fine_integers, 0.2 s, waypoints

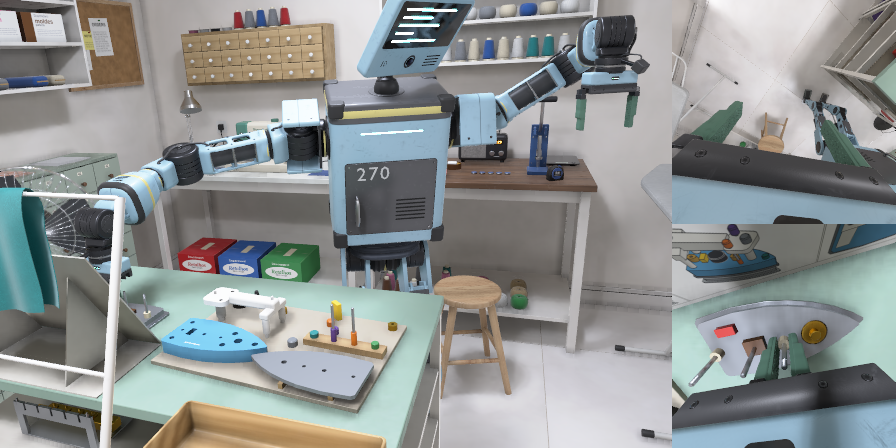R 362 -730 917, 0 -1 -100, -42 -91 1, 15. L 315 485 1271, 0 0 -100, 0 -100 0, 110. Base. Camera 1521 -241 1460, -95 5 -31, 7 100 -5
36204,-73041,91746,30634,-6680,54,1458,31504,48511,127079,31409,50,40,11000,0,0,0

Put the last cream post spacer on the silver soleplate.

36204,-73041,91346,30624,-6830,-58,0,31482,48480,127134,31427,31,37,11000,-2,-34,-3
